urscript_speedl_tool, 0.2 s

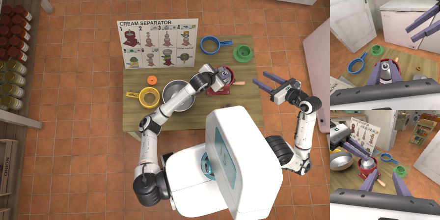R 458 1010 396, -46 57 68, 83 0 56, 56. L 302 1046 438, 63 64 44, 57 0 -82, 28. Base. Camera 1979, 0 97 23, 100 0 0

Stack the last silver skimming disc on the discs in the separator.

speedl(in_tool([0.000, 0.000, 0.000, 0.00, 0.00, 0.00]), a=5) # right
rq_move(143) # right
speedl(in_tool([-0.017, 0.000, 0.015, 0.00, 0.00, 0.00]), a=5) # left
rq_move(161) # left
set_base([0.000, 0.000, 0.00])
